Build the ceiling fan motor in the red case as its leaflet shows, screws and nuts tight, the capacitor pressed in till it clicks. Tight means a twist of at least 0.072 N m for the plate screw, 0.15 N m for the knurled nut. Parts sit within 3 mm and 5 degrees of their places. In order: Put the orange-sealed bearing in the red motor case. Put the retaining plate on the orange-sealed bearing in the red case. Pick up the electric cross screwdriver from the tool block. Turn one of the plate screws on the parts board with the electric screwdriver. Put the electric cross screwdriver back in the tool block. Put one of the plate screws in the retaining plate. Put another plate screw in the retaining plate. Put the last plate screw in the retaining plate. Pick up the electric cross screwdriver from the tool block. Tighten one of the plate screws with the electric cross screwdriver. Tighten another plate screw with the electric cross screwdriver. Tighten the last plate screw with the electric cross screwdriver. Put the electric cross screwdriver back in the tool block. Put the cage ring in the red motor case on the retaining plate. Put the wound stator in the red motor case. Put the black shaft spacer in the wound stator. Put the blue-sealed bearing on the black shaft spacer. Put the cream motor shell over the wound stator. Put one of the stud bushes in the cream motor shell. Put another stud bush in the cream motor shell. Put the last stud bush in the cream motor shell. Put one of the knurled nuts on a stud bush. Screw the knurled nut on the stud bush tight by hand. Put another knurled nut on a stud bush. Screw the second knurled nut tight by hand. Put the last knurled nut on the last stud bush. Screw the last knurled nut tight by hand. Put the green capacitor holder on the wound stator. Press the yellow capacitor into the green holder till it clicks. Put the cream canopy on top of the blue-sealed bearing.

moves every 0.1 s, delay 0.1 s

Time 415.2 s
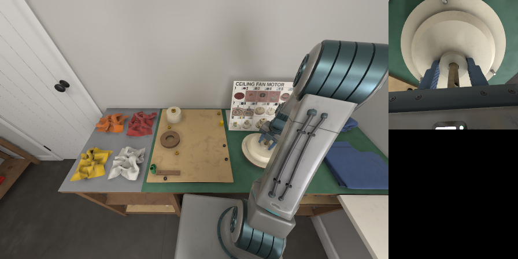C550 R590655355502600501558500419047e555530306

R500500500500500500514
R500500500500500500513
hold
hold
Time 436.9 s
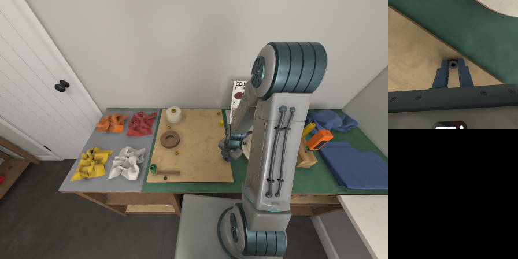C550 R541674345502600500562499422016e539533314

R499486501
R499479501500498500500
R502474500500493500500
R505472499500487500500
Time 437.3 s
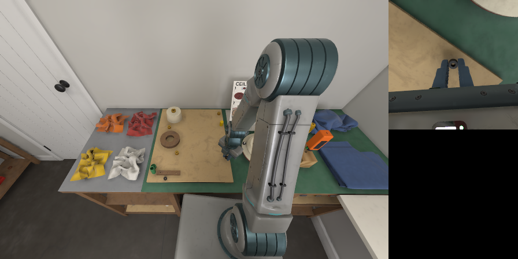C550 R541668345502600501563499422016e538530308

R510473498500484500500
R514476495500484500500
R519483492500484500500
R523489489500484500500
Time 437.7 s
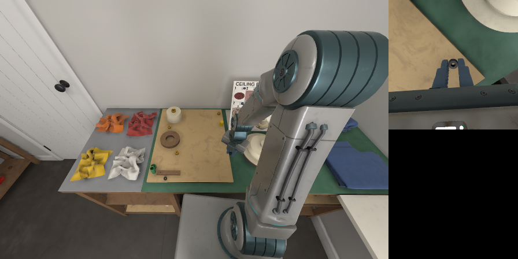C550 R544657344502600501578500437016e541524296

R525493488499484500500
R526495488499484500500
R527495489500484500500
R528495489500483500500
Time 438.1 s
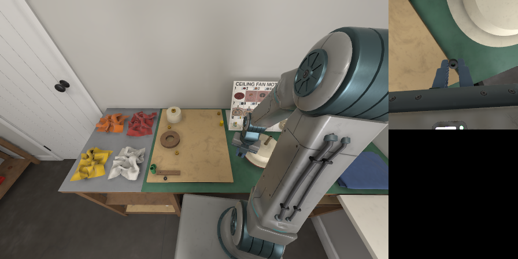C550 R554653340501600501591500458016e545522290

R527495489500483500500
R526495489500484499500
R527496490500484499500
R530497491500484500500
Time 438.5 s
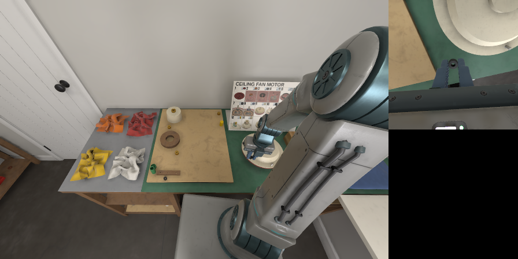C550 R565651335501600502598500481016e548521285

R531498494500484500500
R530499496500484500500
R529500498499486499500
R530501499500489499500
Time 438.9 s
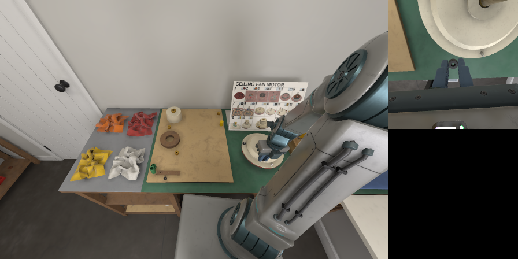C550 R578650332500600502600500505016e553522285

R529504499500494500500
R526507499
R517513500
R509517500
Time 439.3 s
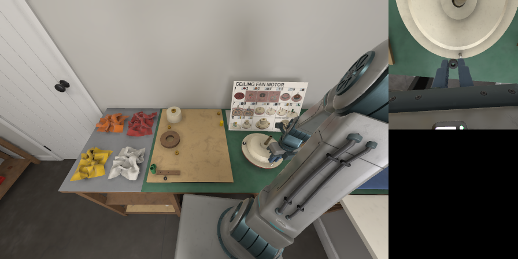C550 R589652331500600502599500515016e559524287

R504515500
R502509500
R500504500
hold
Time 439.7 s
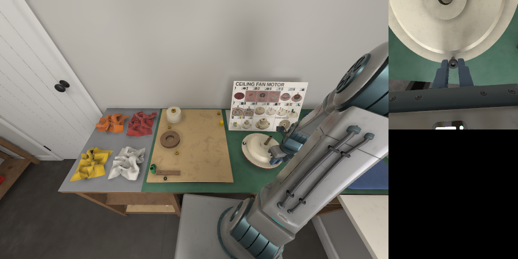C550 R592657332500600502599500515016e563526292

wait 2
R500500500
R501501500
R501502500
hold
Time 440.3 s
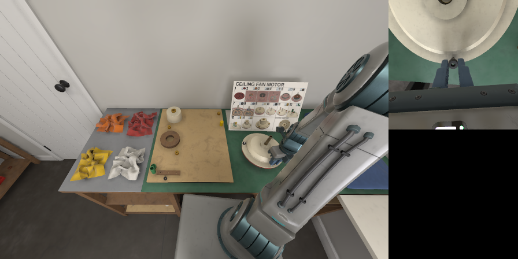C550 R592658331500600502599500515016e564526292

R500501500
R500502499
hold
R500502500
